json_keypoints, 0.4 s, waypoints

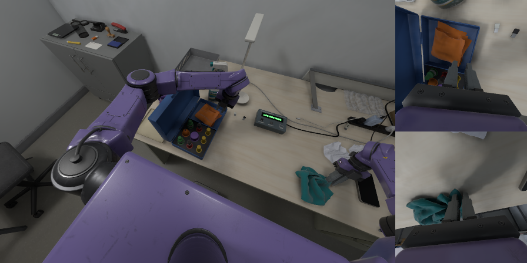R 462 -524 21, -45 6 -89, -13 -99 0, 12. L 553 99 142, 8 17 -98, -4 -98 -18, 19. Base. Head 25 62. Camera 109 27 697, 43 20 -88, 42 -91 0
{"right": {"points": [515.8, -531.4, 128.2, 463.6, -508.2, 21.4, 459.5, -540.1, 21.3]}, "left": {"points": [543.6, 77.6, 259.9, 552.3, 79.1, 138.6, 553.8, 117.9, 145.6]}, "base": [0.0, 0.0, 0.000], "head": [0.435, 1.082]}

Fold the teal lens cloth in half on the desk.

{"right": {"points": [516.2, -524.4, 128.8, 463.3, -506.6, 22.0, 460.6, -527.9, 22.0]}, "left": {"points": [543.6, 77.9, 259.8, 552.3, 79.3, 138.5, 553.8, 118.1, 145.5]}}
